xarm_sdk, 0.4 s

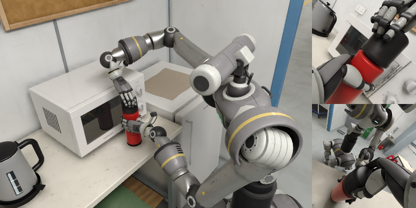R 533 -305 1050, -7 -5 -100, -53 85 -1, 66, tips 15 3 105, 17 83 106, 3 80 105, -10 77 102, -24 79 90. L 525 -320 948, 6 -99 -15, -100 -6 0, 63, tips 13 -9 106, 17 -89 101, 4 -81 106, -10 -85 102, -24 -91 84. Camera 472 700 1648, -5 -85 -53, -100 9 -4
right.set_servo_cartesian([532.6, -304.7, 1049.8, -179.6, -5.0, -147.8])
right.set_gripper_position(698)
right.move_thumb(14.6, 2.6, 104.5)
right.move_index(17.2, 82.6, 105.8)
right.move_middle(3.3, 80.0, 105.4)
right.move_ring(-10.3, 77.3, 102.1)
right.move_little(-23.7, 79.5, 90.1)
left.set_servo_cartesian([525.4, -320.1, 947.7, 179.3, -81.4, -86.1])
left.set_gripper_position(664)
left.move_thumb(12.8, -9.1, 106.4)
left.move_index(17.2, -88.6, 101.1)
left.move_middle(4.0, -80.6, 105.9)
left.move_ring(-10.2, -84.7, 102.1)
left.move_little(-23.9, -90.9, 83.8)

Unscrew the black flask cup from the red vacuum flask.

right.set_servo_cartesian([532.5, -305.3, 1049.8, -179.7, -5.0, -147.7])
right.set_gripper_position(553)
right.move_thumb(15.6, 51.5, 91.6)
right.move_index(17.2, 66.5, 108.8)
right.move_middle(5.5, 61.9, 103.4)
right.move_ring(-10.4, 78.5, 102.1)
right.move_little(-23.7, 79.5, 90.2)
left.set_servo_cartesian([525.4, -322.5, 947.0, 178.2, -81.0, -85.3])
left.set_gripper_position(508)
left.move_thumb(10.1, -47.0, 99.4)
left.move_index(18.5, -82.3, 103.4)
left.move_middle(4.3, -60.6, 103.8)
left.move_ring(-10.2, -72.7, 104.1)
left.move_little(-22.8, -88.9, 84.8)
